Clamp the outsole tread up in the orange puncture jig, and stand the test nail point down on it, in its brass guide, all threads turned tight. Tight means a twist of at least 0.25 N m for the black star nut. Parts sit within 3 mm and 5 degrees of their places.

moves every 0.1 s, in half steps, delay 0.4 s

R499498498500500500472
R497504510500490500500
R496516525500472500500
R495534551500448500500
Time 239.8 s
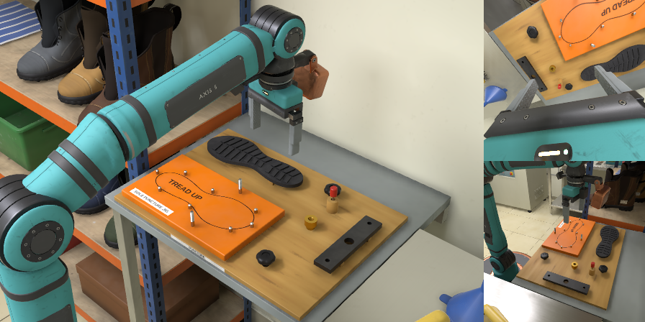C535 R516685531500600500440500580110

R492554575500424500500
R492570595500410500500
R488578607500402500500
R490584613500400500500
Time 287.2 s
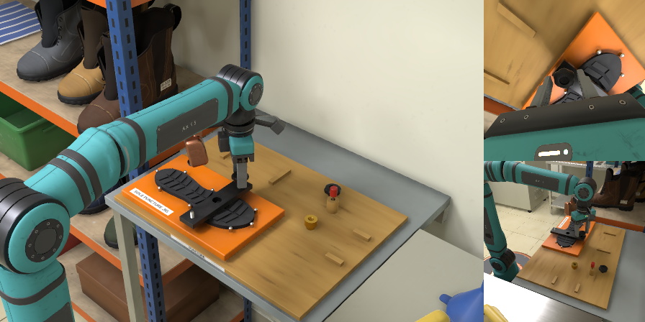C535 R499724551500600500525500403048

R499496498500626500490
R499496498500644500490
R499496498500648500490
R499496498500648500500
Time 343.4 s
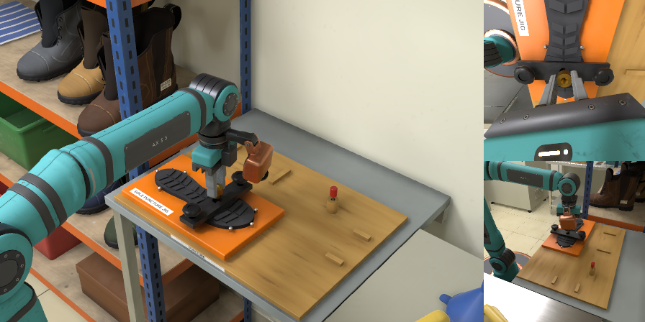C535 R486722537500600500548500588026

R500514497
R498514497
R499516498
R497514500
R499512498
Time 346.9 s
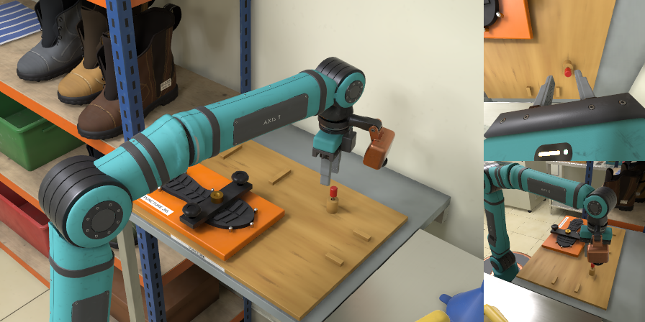C535 R548717540499600501548500588040

R500514500
R500528500
R498538501
R497538500
R497532500
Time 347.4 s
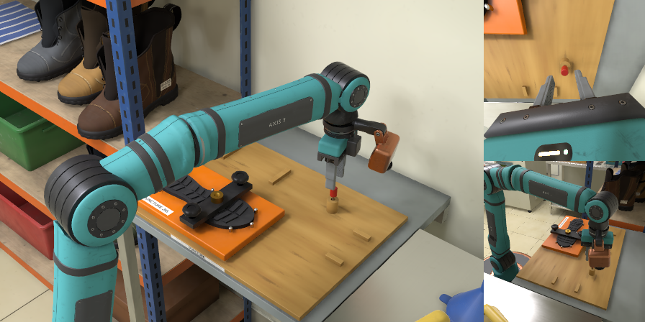C535 R550719540500600500548500588040

R499522498
R499512498
hold
hold
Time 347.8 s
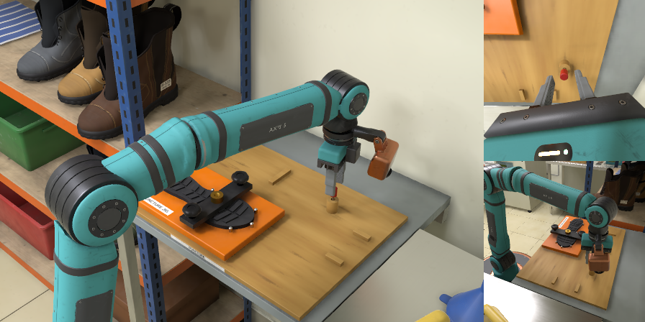C535 R550724540500600500548500588040

hold
hold
R497498500500500500460
hold
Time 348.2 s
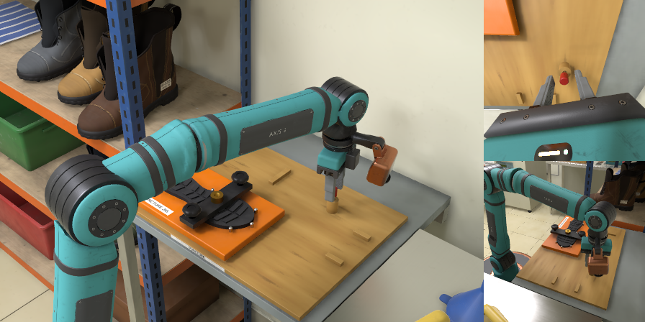C535 R550727540500600500548500588040

hold
hold
hold
hold
R499488498
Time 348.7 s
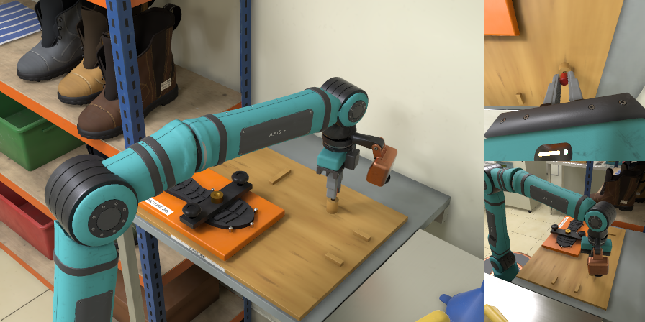C535 R550727540500600500548500588015

R499470498
R499440498
R499410498
R482392498
R453392497
R418406495
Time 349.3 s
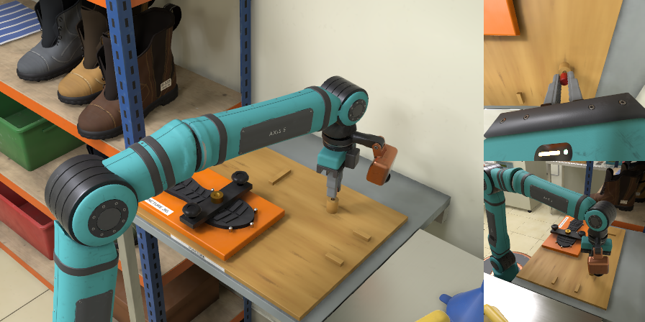C535 R550726540500600500548500588014

R389428493
R372450493
R363468495
R360482494
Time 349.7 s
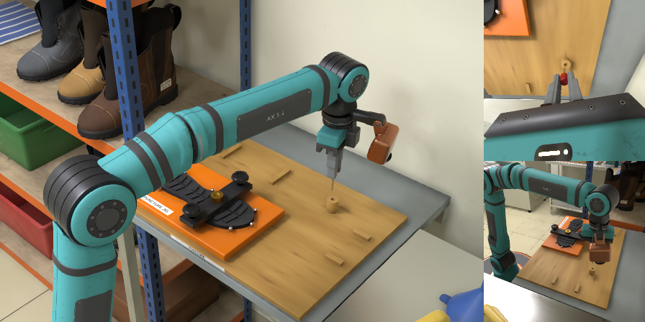C535 R548711540500600500548500588014

R358490494
R358500491
R358508491
R364520492
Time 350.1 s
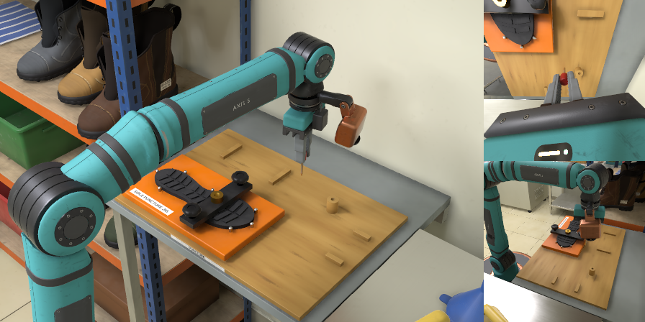C535 R529701539501600500548500588014

R372534493
R395544494
R428548495
R459540498
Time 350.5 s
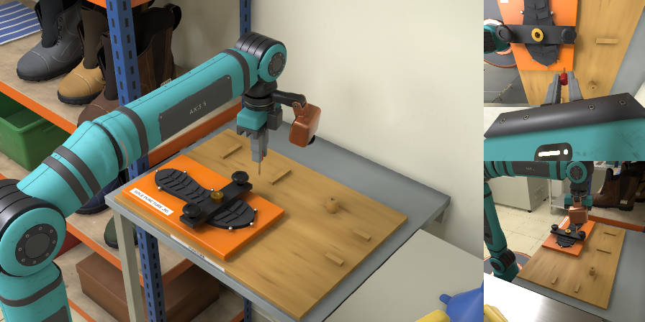C535 R506701538501600500548500588014

R482524498
hold
hold
hold
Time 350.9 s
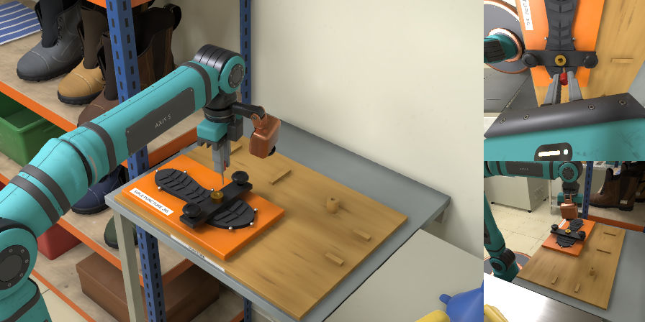C535 R488708537501600500548500588014

hold
R499500498
R499504498
R499508498
